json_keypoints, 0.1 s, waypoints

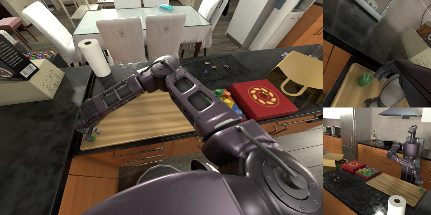R 401 215 70, -1 0 -100, 43 90 -1, 47, tips 13 10 105, 20 69 106, 6 69 105, -8 34 55, -18 33 50. Base. Head -19 56. Camera 119 -23 548, 53 -18 -83, -32 -95 0
{"arm": {"points": [401.8, 215.2, 189.8, 386.5, 184.6, 70.1, 415.3, 244.8, 69.6], "thumb": [12.7, 9.7, 104.8], "index": [20.1, 69.0, 105.5], "middle": [5.7, 69.0, 105.4], "ring": [-8.4, 33.6, 55.5], "little": [-17.6, 33.0, 49.9]}, "base": [0.0, 0.0, 0.000], "head": [-0.325, 0.970]}

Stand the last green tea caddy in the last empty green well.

{"arm": {"points": [402.5, 237.1, 184.8, 389.0, 206.6, 64.8, 416.6, 267.6, 64.8], "thumb": [12.7, 8.2, 104.7], "index": [19.8, 69.7, 105.2], "middle": [5.6, 69.5, 105.6], "ring": [-8.5, 33.7, 53.8], "little": [-17.5, 33.3, 48.5]}, "base": [0.1, 0.6, 0.001], "head": [-0.321, 0.969]}
